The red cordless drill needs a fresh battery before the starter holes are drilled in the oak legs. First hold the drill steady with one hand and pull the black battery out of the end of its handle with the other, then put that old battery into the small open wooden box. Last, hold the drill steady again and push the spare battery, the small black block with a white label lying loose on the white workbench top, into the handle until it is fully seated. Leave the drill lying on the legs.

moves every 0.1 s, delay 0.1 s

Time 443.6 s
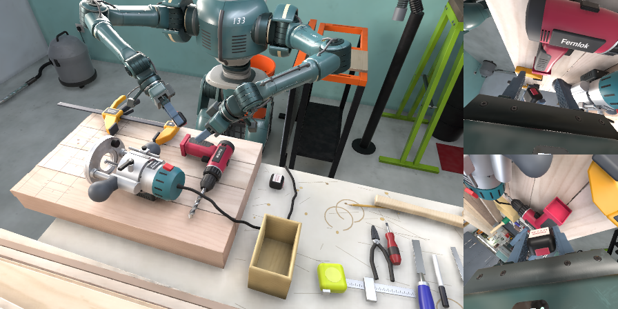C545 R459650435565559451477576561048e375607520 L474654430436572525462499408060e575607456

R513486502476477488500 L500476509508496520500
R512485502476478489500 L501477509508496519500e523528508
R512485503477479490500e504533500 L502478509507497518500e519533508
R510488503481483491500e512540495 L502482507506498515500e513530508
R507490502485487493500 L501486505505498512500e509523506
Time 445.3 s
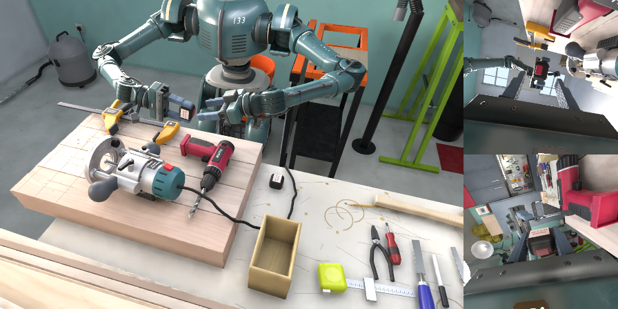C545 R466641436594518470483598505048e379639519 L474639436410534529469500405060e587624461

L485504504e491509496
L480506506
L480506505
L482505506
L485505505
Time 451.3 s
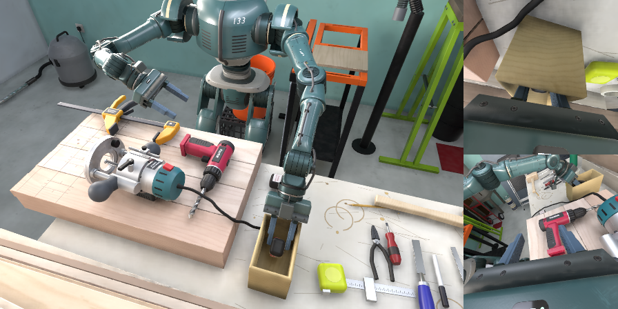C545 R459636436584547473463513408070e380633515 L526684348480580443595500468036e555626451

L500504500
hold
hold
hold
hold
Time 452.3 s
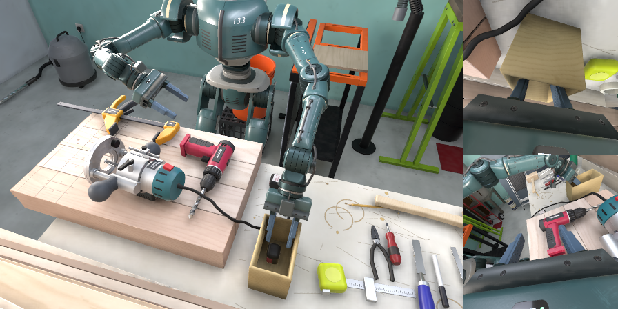C545 R459636436584547473463513408070e380633515 L526675350480579442595500468043e562618451

L504457528506501498500
L505469541511501496500
L506484552515500495500
L506497558517500494500e524480512
L506509559518500494500e520486511
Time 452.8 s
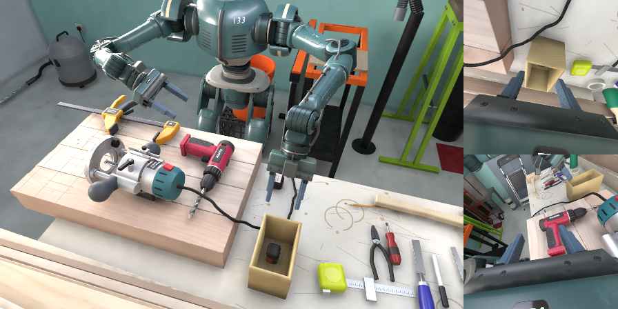C545 R459636436584547473463513408070e380633515 L529661371486590458595500468064e578604457

L506516559518500494500e517492509
L507522557518500494500
L507526555517500495500
L507530553516500495500
L507530551515500495500e509504504
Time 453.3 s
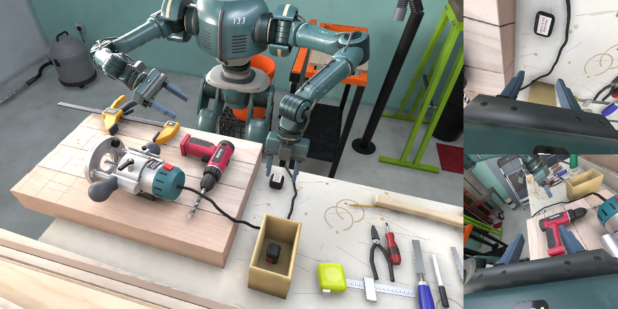C545 R459636436584547473463513408070e380633515 L533672401495599486595500469064e587604462

L505524541513500496500
L503516530509500497500
L502509516505500498500
hold
hold
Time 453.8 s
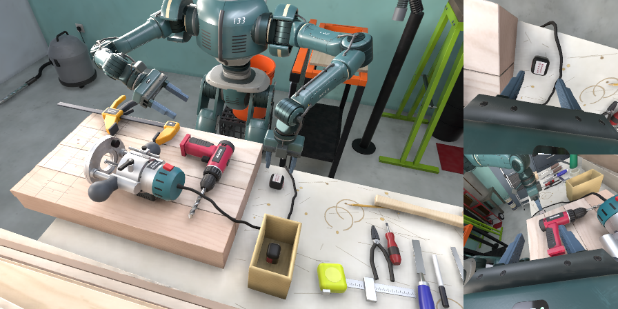C545 R459636436584547473463513408070e380633515 L535680414500600500595499469064e589605463

hold
hold
hold
L500500499
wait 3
L500512500500501500500
L499525501
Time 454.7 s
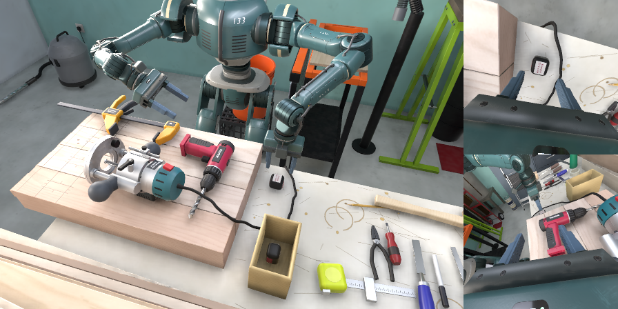C545 R459636436584547473463512408070e380633515 L534681414500600500595500468064e588605462

L499532502
L500531501500501500500
L500528501
L500523500e496508497
L500514500e497504498
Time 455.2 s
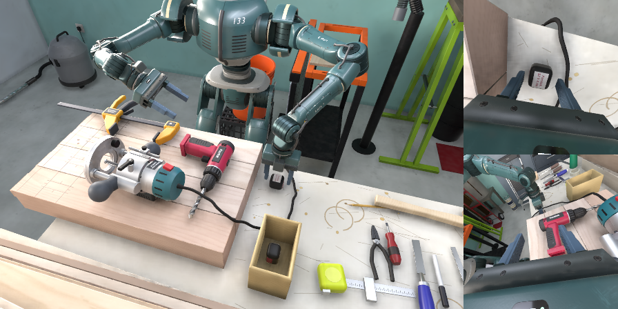C545 R459636436584547473463512408070e380633515 L534697414500600500594500467064e586612460

Le498499499
hold
L500499500500500501460
L500500500500500500460
L500500500500500500460
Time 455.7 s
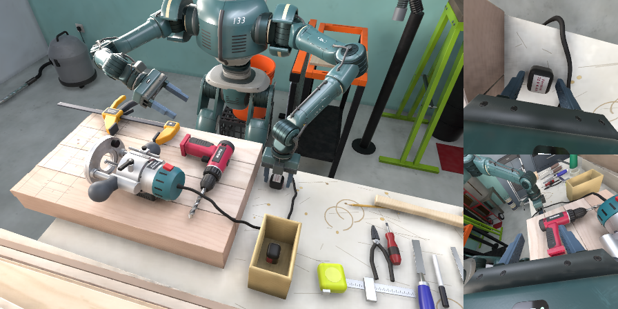C545 R459636436584547473463512408070e380633515 L534698414500600500594500467054e586611460

L500500500500500500460
L501500500500500500460
L500500500500500500490
L500500500500500500490
L500500500500500500490
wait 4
L500488500
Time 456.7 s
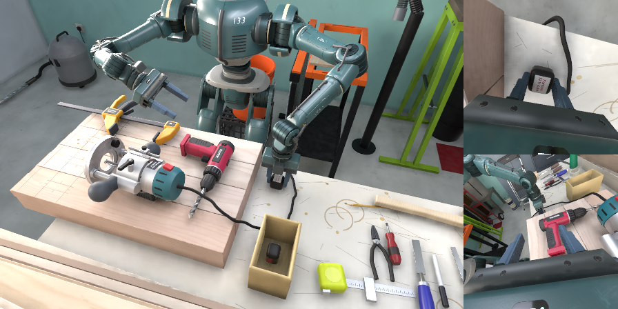C545 R459636436584547473463513408070e380633515 L534698414500600500594500467044e586611460

L500474500
L499458500
L499449500
L497445501501500501500e505479507
L493446502501500502500e501479505
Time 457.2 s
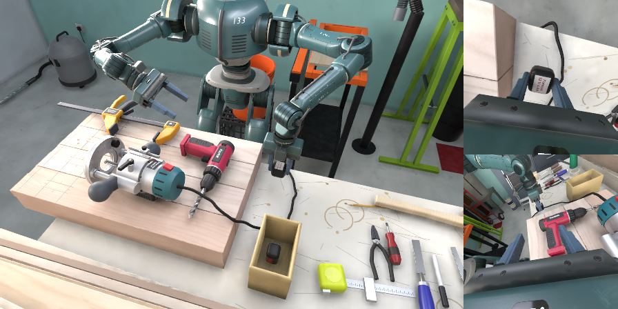C545 R459636436584547473463513408070e380633515 L534677414499600500594501467044e589604463

L483450505503500503500e495481502
L473454508504500505500e490485498
L464461510505501508500e486489495
L457467512506501510500e482490493
L453474513507500510500e478493491
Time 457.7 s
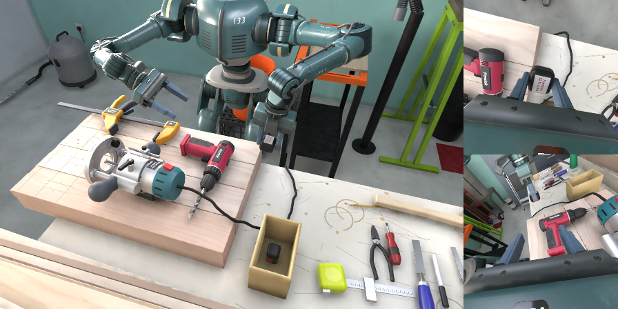C545 R460636436584547473463512408070e380633515 L519655419489599508593513467044e584596462

L449477514508500511500e476495490
L448481515508500511500e476498490
L448484515507500511500e475500490
L448488516506500510500e474501491
L447491517506500509500e472502491
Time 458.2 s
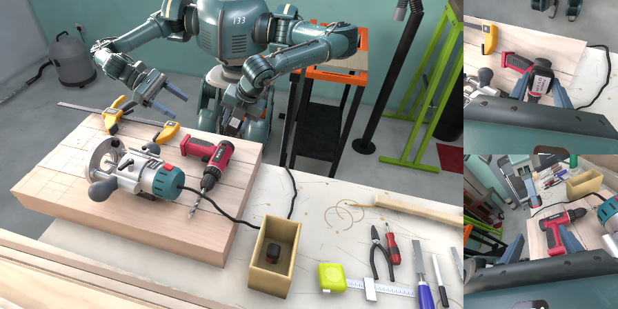C545 R459636436584547473463513408070e380633515 L492646426470593520589535470044e571595457

L448495517505500508500e471504491
L451498516505500507500e472504493
L460500514504500506500e477504495
L470500510502500504500e482502497
L485500505501500502500
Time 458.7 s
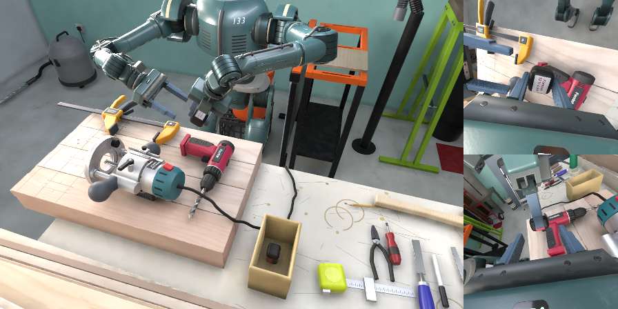C545 R459636436584547473463513408070e380633515 L469645433461588527585546473044e557597454

hold
hold
L501499500
hold
hold
R509505498501500500500
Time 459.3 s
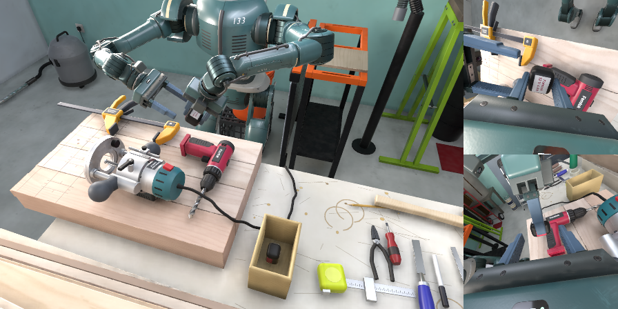C545 R459636436584547473463513408070e380633515 L467645434460588527584547473044e557597453

R519510495
R524513493501500500500
R523513493501501500500
R521512494
R518510494
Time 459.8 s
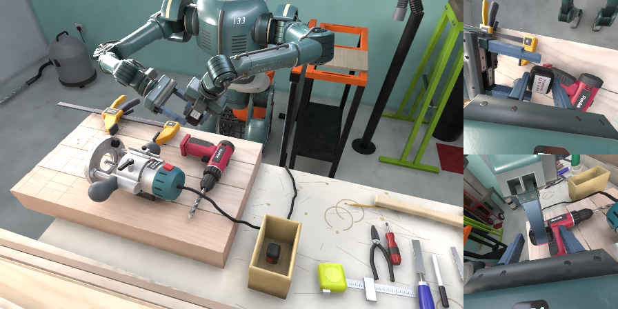C545 R469641433584547473463514408070e385635510 L468645434460588527584547473044e557597453

R510506496
hold
hold
R500500501500500500460
R500500500500500500460
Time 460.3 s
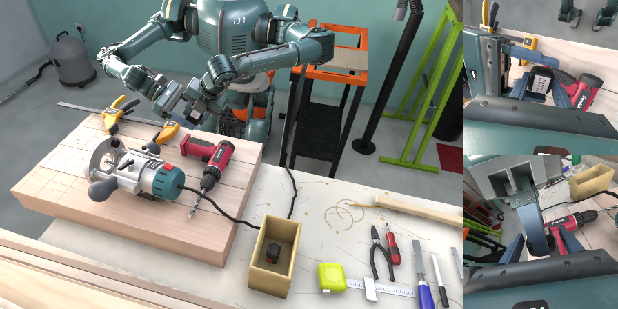C545 R473643432584547473463514408069e387636508 L468645434460588527584547473044e557597453

R500500500500500500460
R500499500500500500460
R500499500500500500460
R500500500500500500490
R500500500500500500490
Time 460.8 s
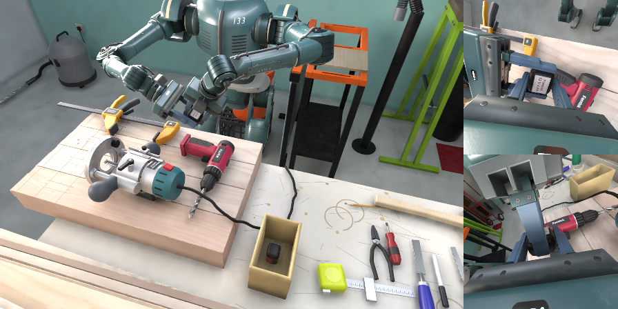C545 R473644432584547474463514408048e387636508 L468645434460588527584547473044e557597453

R500500500500500500490
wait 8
L500500500500500500518
hold
R500500500
hold
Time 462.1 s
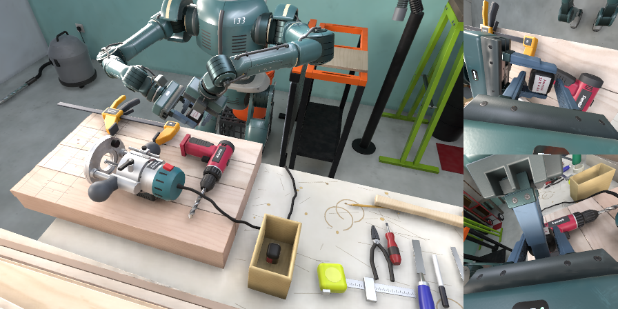C545 R473644432584547474463514408048e387636508 L468645434460588527584547473062e557597453

L503494498
L508483495
R496499501503503499500 L514480491497505502510
R490499503508507499500 L518487489493513504500
R483500505516511498500e487488510 L520498488490519506500
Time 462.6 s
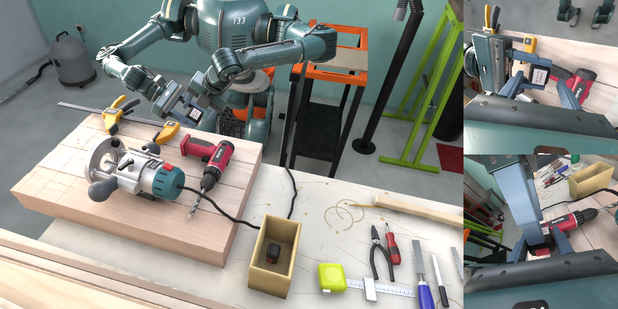C545 R471644433583548472459519411048e385635509 L473638431460588527580548464072e559596454

R479501506523516497500 L518506489488522507500
R481503505528520497500 L517512491487523507500e513508500
R487504503530522497500 L515512492487523506500
R492504501531523497500 L515513492488523506500
R493505500531523497500 L512513493488523507500
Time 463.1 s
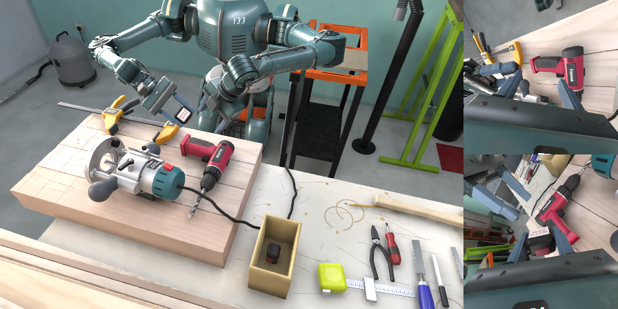C545 R463646435576558470436558450048e380626513 L481643426460588524551544426072e566601454

R493505500531523496500 L509514494488522507500
R493505501532524496500 L504514496487523507500
R493504501531525496500 L499514498487523507500
R494504501530526496500 L494514501487523507500e500506499
R495503500527527496500 L490515503488522506500
